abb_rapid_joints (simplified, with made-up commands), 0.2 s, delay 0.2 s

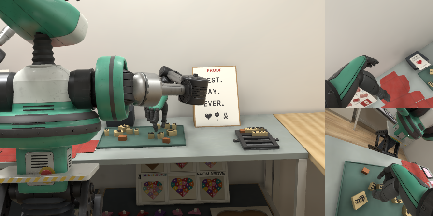R joints 83 57 -71 78 110 -113 -122, 466 -326 53, 0 0 -100, -85 52 0, 24, tips 15 20 125, 16 74 126, 6 43 74, -10 40 66, -21 39 60. L joints 115 15 -55 73 58 -108 46, 587 51 401, 0 0 -100, -100 0 0, 96, tips 15 12 123, 21 -106 124, 4 -106 125, -13 -107 122, -28 -104 102. Torso joints 184. Base. Camera -1196 -367 551, 97 2 -25, 1 -100 -4
T_ROB_R: MoveAbsJ [82.7,57.0,-70.7,78.4,110.0,-113.0,-122.3], v10, fine, tool0;
T_ROB_R: g_MoveTo 23.5;
T_ROB_R: Set_thumb [14.9,20.0,124.7];
T_ROB_R: Set_index [15.6,73.8,125.6];
T_ROB_R: Set_middle [5.9,43.1,73.6];
T_ROB_R: Set_ring [-9.7,40.3,66.2];
T_ROB_R: Set_little [-21.5,38.9,59.6];
T_ROB_L: MoveAbsJ [115.2,15.1,-54.7,72.9,58.5,-108.1,45.6], v10, fine, tool0;
T_ROB_L: g_MoveTo 96.0;
T_ROB_L: Set_thumb [15.1,12.0,123.1];
T_ROB_L: Set_index [21.1,-105.7,124.2];
T_ROB_L: Set_middle [4.0,-106.2,125.3];
T_ROB_L: Set_ring [-12.5,-106.9,121.6];
T_ROB_L: Set_little [-28.1,-104.4,102.2];
Set_torso [184.5];
Set_base [0.0,0.0,0.0];

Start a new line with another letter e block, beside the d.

T_ROB_R: MoveAbsJ [81.8,56.7,-70.9,77.6,109.4,-112.4,-123.3], v50, fine, tool0;
T_ROB_R: g_MoveTo 14.6;
T_ROB_R: Set_thumb [14.9,25.9,124.7];
T_ROB_R: Set_index [14.6,64.8,125.6];
T_ROB_R: Set_middle [5.8,43.6,73.4];
T_ROB_R: Set_ring [-9.7,40.3,65.5];
T_ROB_R: Set_little [-21.3,38.8,59.6];
